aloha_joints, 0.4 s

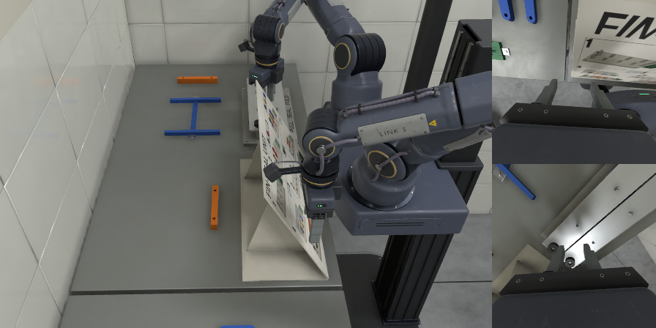R joints 65 55 89 133 -72 84 103, 309 -221 975, 0 0 -100, -62 -78 0, 36. L joints -48 -22 -55 132 -42 66 14, 252 327 1043, 0 0 -100, 0 -100 0, 65. Torso joints 581. Base. Camera 405 976 1759, -2 -76 -65, -100 3 0
[-0.836, -0.383, -0.960, 2.303, -0.734, 1.152, 0.247, 0.59, 1.133, 0.955, 1.561, 2.328, -1.255, 1.468, 1.805, 0.33, 0.581, 0.000, 0.000, 0.000]

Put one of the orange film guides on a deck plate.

[-0.835, -0.384, -0.959, 2.302, -0.734, 1.152, 0.247, 0.59, 1.267, 1.024, 1.528, 2.094, -1.357, 1.518, 1.282, 0.33, 0.581, 0.000, 0.000, 0.000]
